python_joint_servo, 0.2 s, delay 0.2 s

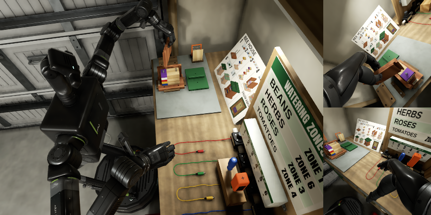R joints 94 71 -64 124 -73 66 -136, 366 -164 258, -19 46 -87, 92 39 0, 96, tips 15 -12 123, 21 106 124, 4 106 125, -13 107 122, -28 104 102. L joints 136 90 -97 106 96 -88 7, 378 455 274, 0 0 -100, -98 18 0, 11, tips 15 -33 124, 23 -59 125, 6 -58 125, -10 -42 56, -22 -42 51. Torso joints 285. Base. Camera 486 -492 1015, -12 57 -81, 99 7 -9
right.servo_j([1.649, 1.247, -1.110, 2.169, -1.269, 1.155, -2.380])
right.gripper.move(0.096)
right.move_thumb(0.015, -0.012, 0.123)
right.move_index(0.021, 0.106, 0.124)
right.move_middle(0.004, 0.106, 0.125)
right.move_ring(-0.013, 0.107, 0.122)
right.move_little(-0.028, 0.104, 0.102)
left.servo_j([2.375, 1.573, -1.700, 1.848, 1.673, -1.533, 0.126])
left.gripper.move(0.011)
left.move_thumb(0.015, -0.033, 0.124)
left.move_index(0.023, -0.059, 0.125)
left.move_middle(0.006, -0.058, 0.125)
left.move_ring(-0.010, -0.042, 0.056)
left.move_little(-0.022, -0.042, 0.051)
torso.move(0.285)
base.move(0.000, 0.000, 0.000)

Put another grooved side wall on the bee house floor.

right.servo_j([1.609, 1.244, -1.074, 2.171, -1.279, 1.162, -2.378])
left.servo_j([2.429, 1.482, -1.838, 1.750, 1.981, -1.484, -0.339])
left.gripper.move(0.000)
left.move_thumb(0.015, -0.052, 0.117)
left.move_index(0.022, -0.050, 0.122)
left.move_middle(0.005, -0.046, 0.119)
left.move_ring(-0.011, -0.043, 0.056)
left.move_little(-0.021, -0.041, 0.051)
torso.move(0.287)
